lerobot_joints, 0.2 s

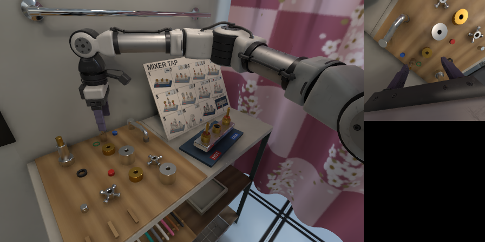R joints 12 95 -93 77 96 -89 -4, 777 271 135, -2 -2 -100, -93 36 1, 82. Torso joints 656. Base. Camera 232 351 451, 70 -49 -53, -54 -84 5
{"j1.pos": 11.6, "j2.pos": 95.1, "j3.pos": -93.1, "j4.pos": 77.0, "j5.pos": 96.3, "j6.pos": -89.4, "j7.pos": -3.9, "grip.pos": 75, "t1.pos": 656.0, "forward.pos": 0.0, "left.pos": 0.0, "turn_left.pos": 0.0}

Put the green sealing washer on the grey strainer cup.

{"j1.pos": 4.6, "j2.pos": 92.3, "j3.pos": -95.1, "j4.pos": 67.1, "j5.pos": 94.6, "j6.pos": -87.6, "j7.pos": -11.3, "grip.pos": 75, "t1.pos": 654.6, "forward.pos": -0.1, "left.pos": 0.0, "turn_left.pos": 0.0}
